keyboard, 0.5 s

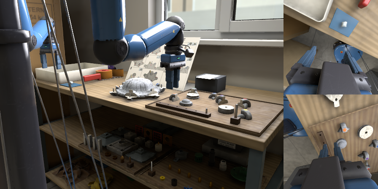R 119 204 916, -1 100 0, 74 0 68, 23. L -491 175 1285, 0 100 0, 90 0 -44, 94. Base. Camera 296, 0 25 97, 100 1 0

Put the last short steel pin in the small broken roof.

R> d71 f7 s95
